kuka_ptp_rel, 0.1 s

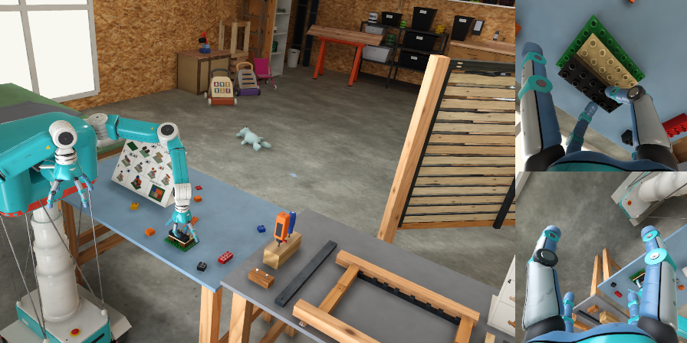R joints 96 45 -51 87 102 -115 -23, 458 -155 422, 0 0 -100, 0 100 0, 126, tips 0 -73 123, 72 0 123, 0 72 123, -72 0 123. L joints 83 50 -104 77 -79 58 129, 531 288 62, 0 0 -100, 2 100 0, 20, tips 0 17 123, 90 0 114, 0 -16 123, -90 0 114. Torso joints 432. Base. Camera 1495 -794 1129, -44 77 -45, 84 54 10

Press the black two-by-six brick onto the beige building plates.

L: PTP_REL {A1 0.62, A2 0.47, A3 0.16, A4 0.50, A5 0.26, A6 0.58, A7 0.03}
L: GRIP(23.5)
L: SET_index({index_x 2.0, index_y 0.0, index_z -1.7})
L: SET_ring({ring_x -1.8, ring_y 0.0, ring_z -1.4})
